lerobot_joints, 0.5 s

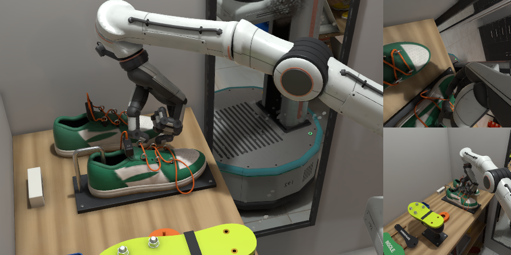R joints 28 62 32 -114 -151 3, 657 -258 90, 17 55 -81, -88 -29 -38, 5, tips 24 47 155, 25 86 157, 9 62 105, -14 57 94, -30 55 84. Torso joints 495. Base. Camera 624 727 918, -5 -78 -62, -100 6 0
{"j1.pos": 27.6, "j2.pos": 62.4, "j3.pos": 31.7, "j4.pos": -113.7, "j5.pos": -151.1, "j6.pos": 3.3, "grip.pos": 4, "thumb_x.pos": 24.3, "thumb_y.pos": 47.2, "thumb_z.pos": 154.8, "index_x.pos": 25.4, "index_y.pos": 85.7, "index_z.pos": 157.0, "middle_x.pos": 8.8, "middle_y.pos": 61.6, "middle_z.pos": 105.4, "ring_x.pos": -13.9, "ring_y.pos": 57.4, "ring_z.pos": 94.1, "little_x.pos": -30.1, "little_y.pos": 55.2, "little_z.pos": 84.2, "t1.pos": 495.4, "forward.pos": 0.0, "left.pos": 0.0, "turn_left.pos": 0.0}

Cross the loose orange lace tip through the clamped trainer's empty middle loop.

{"j1.pos": 27.8, "j2.pos": 66.6, "j3.pos": 24.9, "j4.pos": -103.6, "j5.pos": -162.0, "j6.pos": 11.2, "grip.pos": 4, "thumb_x.pos": 24.4, "thumb_y.pos": 47.3, "thumb_z.pos": 154.9, "index_x.pos": 25.2, "index_y.pos": 85.8, "index_z.pos": 157.0, "middle_x.pos": 8.3, "middle_y.pos": 62.0, "middle_z.pos": 105.2, "ring_x.pos": -14.0, "ring_y.pos": 57.5, "ring_z.pos": 93.5, "little_x.pos": -29.7, "little_y.pos": 55.2, "little_z.pos": 84.2, "t1.pos": 495.3, "forward.pos": -0.1, "left.pos": -0.1, "turn_left.pos": 0.0}
